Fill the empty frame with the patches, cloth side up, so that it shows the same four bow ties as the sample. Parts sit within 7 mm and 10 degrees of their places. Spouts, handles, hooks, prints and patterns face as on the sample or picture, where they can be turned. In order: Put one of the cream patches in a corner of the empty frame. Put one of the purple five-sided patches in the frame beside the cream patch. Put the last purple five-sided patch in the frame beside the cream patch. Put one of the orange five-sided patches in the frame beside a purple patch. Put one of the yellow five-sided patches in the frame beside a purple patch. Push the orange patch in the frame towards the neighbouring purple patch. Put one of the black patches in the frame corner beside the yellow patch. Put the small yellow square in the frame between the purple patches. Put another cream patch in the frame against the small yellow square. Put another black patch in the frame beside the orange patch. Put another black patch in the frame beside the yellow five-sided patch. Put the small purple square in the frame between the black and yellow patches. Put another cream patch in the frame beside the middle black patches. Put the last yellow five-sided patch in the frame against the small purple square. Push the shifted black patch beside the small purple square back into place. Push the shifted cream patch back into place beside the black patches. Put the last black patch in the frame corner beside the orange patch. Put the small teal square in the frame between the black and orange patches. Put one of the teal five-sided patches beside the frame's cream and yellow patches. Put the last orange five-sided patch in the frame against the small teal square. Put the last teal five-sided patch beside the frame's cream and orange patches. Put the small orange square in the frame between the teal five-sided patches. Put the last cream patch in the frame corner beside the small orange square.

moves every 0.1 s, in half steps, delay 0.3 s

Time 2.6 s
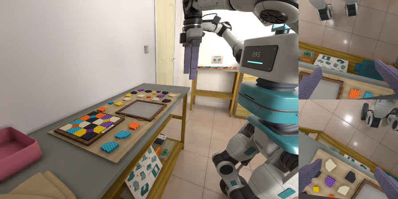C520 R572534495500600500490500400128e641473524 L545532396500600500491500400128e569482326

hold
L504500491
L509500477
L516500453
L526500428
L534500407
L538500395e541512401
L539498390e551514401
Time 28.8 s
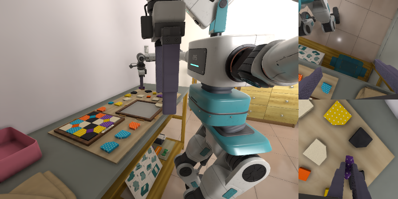C520 R485583538493597523473476593015e564516538 L510532324500600500503500400128e550498270

R519502418502420501500
R519502418500422503500
R519500418500422503500e533514499
R521500419500420503500e531514498
R518502419499420504500e524510497
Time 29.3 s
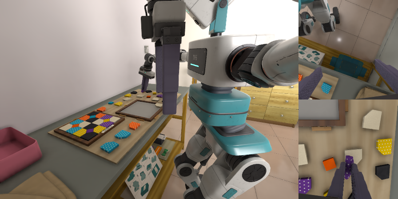C520 R490583515476596514417472548015e574518539 L510532324500600500503500400128e550498270

R518502419499420504500e518506498
R521502419499420502500e507504500
R519500418498420503500e500502500
R519500418498420503500
R519500421498422503500
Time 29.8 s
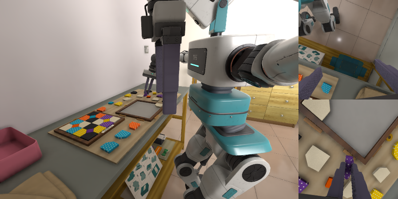C520 R496583493469595493408468478015e580521539 L510532324500600500503500400128e550498270

R518500427496426502500
R515500434496434502500
R512506452496452502500
R508512469497470500500
R503508485500486500500
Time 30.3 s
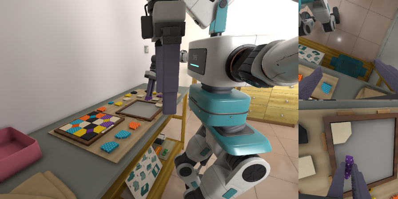C520 R501583472479594472445465424015e573519539 L510532324500600500503500400128e550498270

R502504497500496500500
hold
hold
R499524504
R501546508501500498500
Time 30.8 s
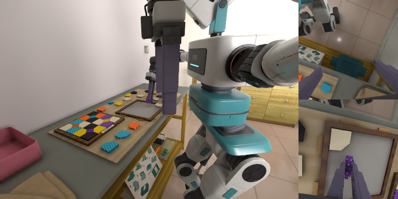C520 R502584468483593468456464418015e570518539 L510532324500600500503500400128e550498270

R505538513513500492500
R507516515526500487500
R504508505532500483500
R498506496530500485500e401470474
R496504495519500491500
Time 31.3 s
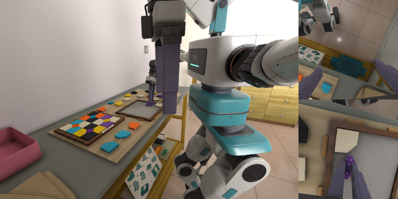C520 R503592471490598480454478414015e564517538 L510532324500600500503500400128e550498270

R497500500507502497500
hold
R502500501500500500540
R501500498500500500540
R500500500500500500540
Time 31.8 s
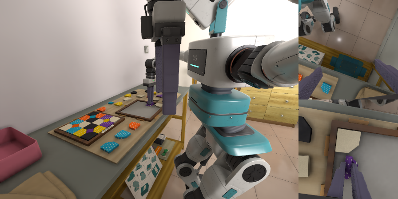C520 R503592470496600492453491412015e550513535 L510532324500600500503500400128e550499270

R500500500500498500540
R500500500500500500537
hold
hold
hold
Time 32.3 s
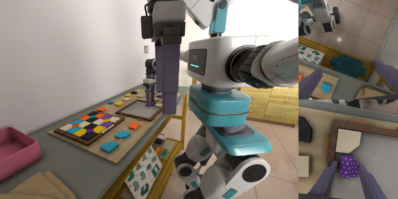C520 R503592470496600492453491412055e550513535 L510532324500600500503500400128e550499270

R500498500
R502488504508500496500
R503478507516500492500
R500484503512500494500
hold
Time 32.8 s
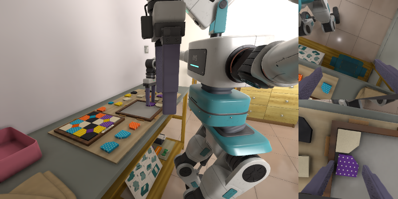C520 R503591471497600494453493412069e549512534 L510532324500600500503500400128e550499270

R502500501501500498500
hold
hold
R513498524511500495500
R525496547519500491500
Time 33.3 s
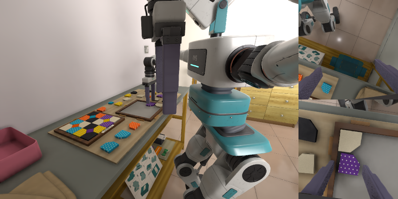C520 R503589471500600500453500412069e545511532 L510532324500600500503500400128e550499270

R524504546517500490500
R518516533513500492500
R510518517
R504512505503498500500
R504506505
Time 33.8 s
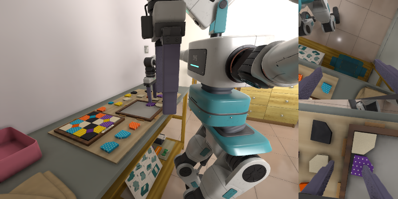C520 R508591480507599512453514413069e546511533 L510532324500600500503500400128e550499270

R507504507500496500500
R509504509501494498500
R509502509
R507500505
R503498502500498500500
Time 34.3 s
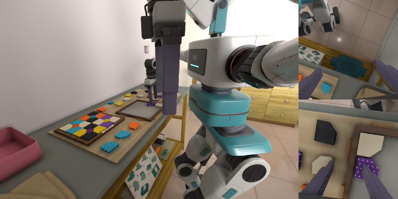C520 R509592481506599513456514411069e548512534 L510532324500600500503500400128e550499270

R500490497
R496484492496500502500
R490484483492500504500
R489486477489500505500
R492492484
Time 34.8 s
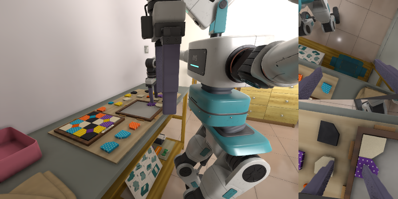C520 R509589481505599511456512411069e549512534 L510532324500600500503500400128e550499270

hold
hold
R501500498499500502500
hold
R500500500
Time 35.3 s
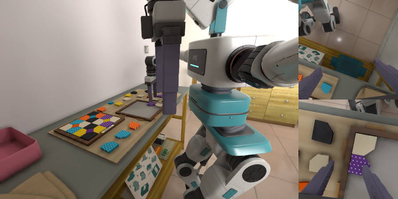C520 R508588478504600507456508410069e549512534 L510532324500600500503500400128e550499270

R500498503500500500477
R506490516501502498500
R514482532
R523482558504504498500
R533488582507506497500
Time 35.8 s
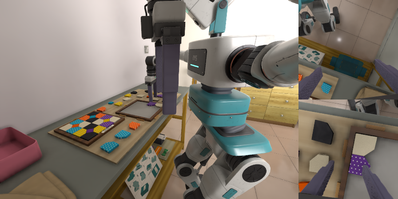C520 R508587479503600507456508411069e551512535 L510532324500600500503500400128e550499270

R540494599508508496500
R542500606508510496500
R542508603508510496500
R537514593508508496500
R527518568
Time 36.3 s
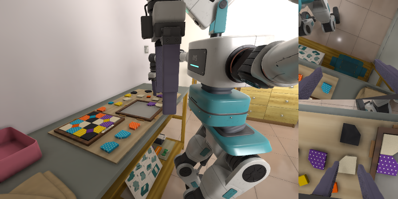C520 R517584502506599511450512414046e574520539 L510532324500600500503500400128e550499270

R518520544505502496500
R508514523504502498500
hold
hold
hold
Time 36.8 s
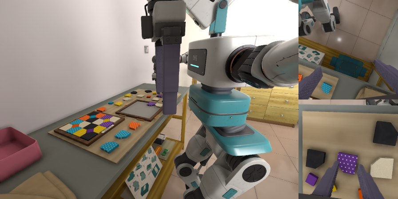C520 R524589518509599514447517417046e587524538 L510532324500600500503500400128e550499270

R500508497
R498516496500498500500e500506500
R500524497
R498528499
R500526500
R500518500
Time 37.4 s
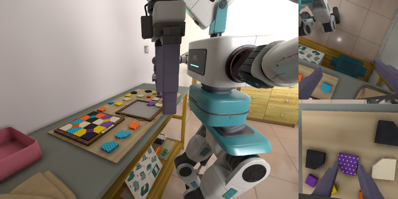C520 R524592517509599514448517416046e587524538 L510532324500600500503500400128e550498270

R500512500
R500506500500500500468
hold
hold
hold
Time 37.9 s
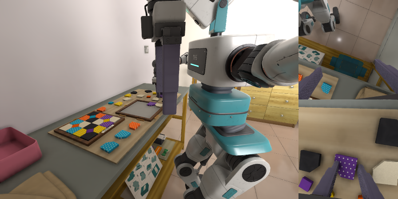C520 R524595517509598515448518417046e586524538 L510532324500600500503500400128e550498270

hold
R498512496
R501516498
R501506498
R501492496496498502497
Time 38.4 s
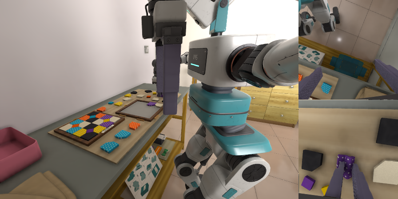C520 R524594518510598516448519417016e585523538 L510532324500600500503500400128e551498270

R497468483497498500500
R494446467500500500500
R492456463503500500500
R495482479
hold
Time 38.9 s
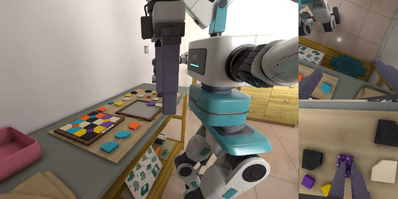C520 R523589515509598515448518416013e584523538 L510532324500600500503500400128e550498270

hold
R500500500500500500537
hold
hold
hold
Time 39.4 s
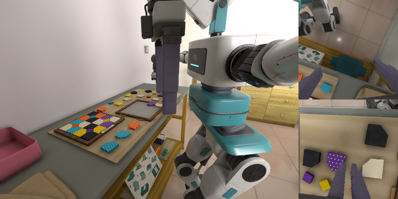C520 R523585511510598516448519417013e581522538 L510532324500600500503500400128e550498270

hold
hold
hold
hold
hold
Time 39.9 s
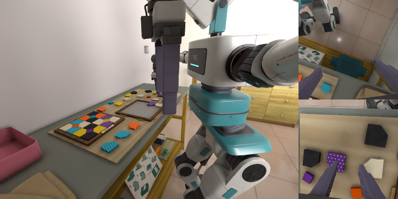C520 R522585511510598517448519416050e581522538 L510532324500600500503500400128e550498270

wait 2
R504500508500500500496
R507500517
R512506531497500500500
R517512539
R516514533499502502500
R509512521
R505508511500500500500
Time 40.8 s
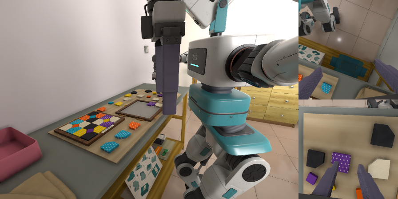C520 R525587517509598515448518416046e588524537 L510532324500600500503500400128e550498270

hold
hold
hold
R497508500500502500500
R497518500500504500500
R499524502
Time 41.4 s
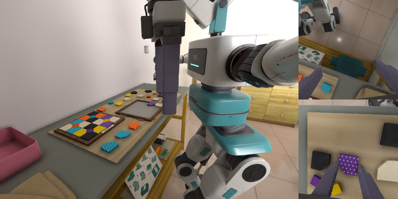C520 R527588520509599515448517417046e591524537 L510532324500600500503500400128e550498270

R499526502499502502500
R500524500
R500520500
R500512500e498506499
R500508500
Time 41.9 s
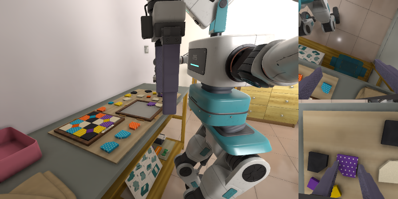C520 R526594520509599514446517418046e591524537 L510532324500600500503500400128e550498270

hold
R500508500500500500467
hold
hold
R500506500497500500500
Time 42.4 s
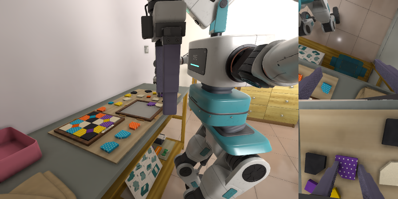C520 R526595520509598515446517418047e590524537 L510532324500600500503500400128e550498270

hold
hold
hold
hold
R496508492495498504495
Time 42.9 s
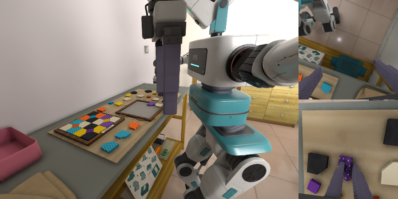C520 R527595521510598516445519418017e590524537 L511532324500600500503500400128e550498270

R496496492
R495476487
R495452479500500500500
R492446460
R485454438502498497500
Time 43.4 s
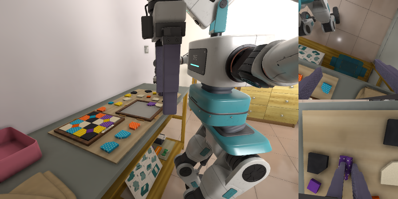C520 R526593520509599515446517418016e590524537 L510532324500600500503500400128e550499270

R479470422505496496500
R479488409506496495500
R479498405506496495500
R478502403505496496500e374456477
R477502401505496496500e367454462
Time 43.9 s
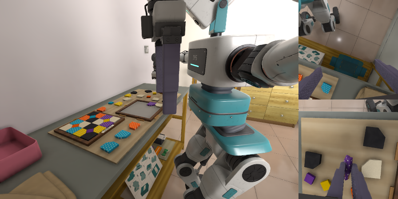C520 R522582505511598519448522417016e571518539 L510532324500600500503500400128e550498270

R478500403505496496500
R478500403505496496500
R476500402505496496500
R478500406505498496500
R481500413505498496500
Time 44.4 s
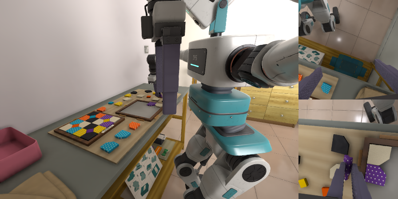C520 R516582479514595526452530417016e534507527 L510532324500600500503500400128e550498270

R484504430502496497500e438490429
R489510453501498498500
R493510475
R497506490
hold
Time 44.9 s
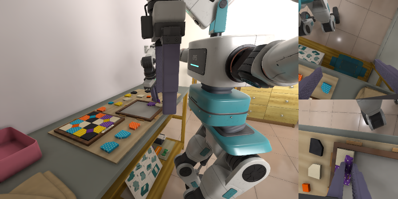C520 R511583456517593532456536418015e513504506 L510532324500600500503500400128e550498270

hold
R497526498500498500500
R492550494497498500500
R491540489487498505500
R492518487474500513500
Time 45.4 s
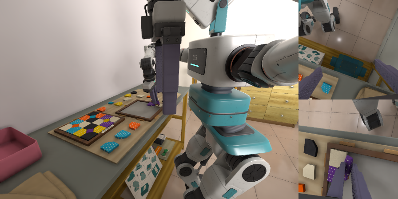C520 R511586454517593532456536418015e511506504 L510532324500600500503500400128e550498270

R498508496467500518500
R502508504468500517500
R502504504481500509500
hold
R498500499500500500500
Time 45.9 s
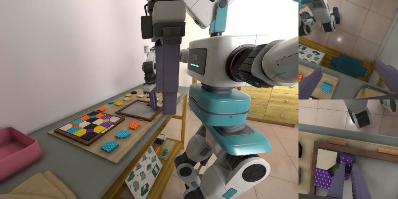C520 R509592452507599513454515412015e521511517 L510532324500600500503500400128e550498270

R500500500500500500540
R500500500500500500540
R500500500500500500540
R500500500500500500540
R500500500500500500540
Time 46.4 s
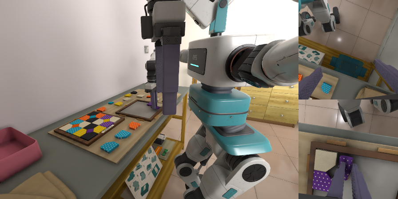C520 R509593452505600508454509412015e523511519 L510532324500600500503500400128e550498270

hold
hold
hold
hold
hold
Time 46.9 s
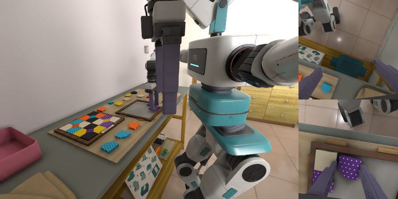C520 R509593452505600508454509412055e523511519 L510532324500600500503500400128e550498270

R500498500499500502500
R498488496491500506500
R496478495484500508500
R498484496
R500494497496500502500
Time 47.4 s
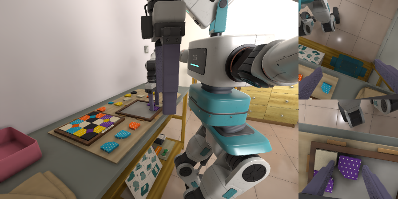C520 R509592452504600506454507412068e525511520 L510532324500600500503500400128e550498270

hold
hold
hold
hold
hold
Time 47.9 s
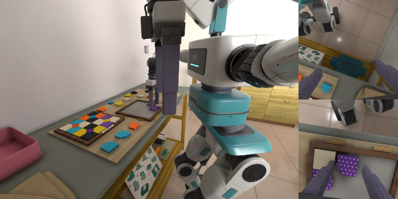C520 R509589451500600500454500411068e529511523 L510532324500600500503500400128e550498270

R487496476492500504500
R475496455481500509500e498498499
R475506455481500509500
R483516468487500508500
R492516484492500504500
R498512496
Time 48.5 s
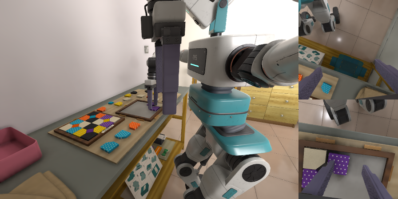C520 R505589444495599490454489412068e528511522 L510532324500600500503500400128e550498270

R504506501500498500500
R509504501500494500500
R513504502500492500500
R512502504
R508500503498498499500
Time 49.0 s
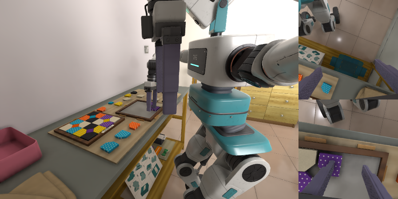C520 R504592442493599487456485411067e528512523 L510532324500600500503500400128e550498270

R503498502
R502490504503500500500
R504484508507500497500
R508484516508500496500
R509486521511500495500
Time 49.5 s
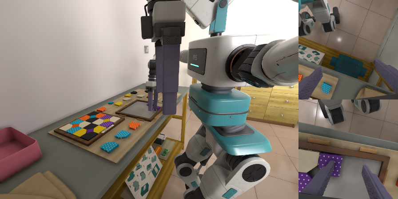C520 R506590443494599488458487410068e529512523 L510532324500600500503500400128e550498270

R507492517
hold
hold
hold
R494492488500510500478
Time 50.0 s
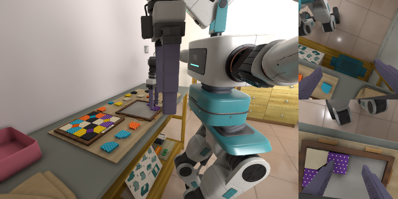C520 R508588447497600493458493410068e529510523 L510532324500600500503500400128e550498270

R486484475498524499500
R474480457497544500500
R466484444498560503500e448480449
R458488431498572503500e438478432
R454492423498580503500e436480420
R453496420497584505500
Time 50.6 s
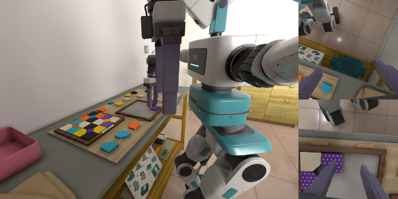C520 R504585440495600493437492423046e520507515 L510532324500600500503500400128e550498270

R453500420498584506500
R453504420498584506500
R454508423498582506500
R458514428500576507500
R462518436501568506500
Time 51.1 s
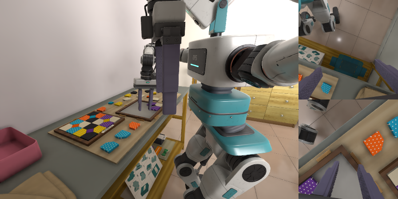C520 R491583419488599499402488488046e504504490 L510532324500600500503500400128e550498270

R472520453499550504500
R482518473499532504500
R491512489499516502500
R498504496499504502500
hold
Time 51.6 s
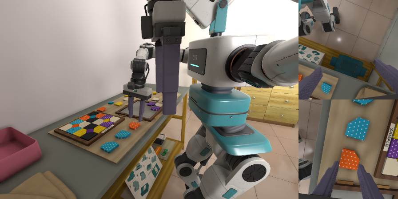C520 R481588402486599508412484546046e498507469 L510532324500600500503500400128e550498270

hold
R499506502
R500516503500498500500
R500524503
R500528503
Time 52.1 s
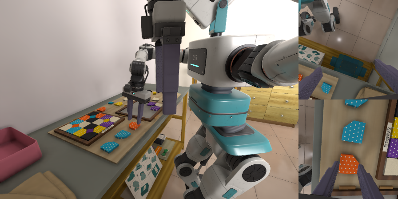C520 R481589401485599509415483549046e498508469 L510532324500600500503500400128e550498270

R500526500
R501520498
R500512500
R500506500500500500468
hold
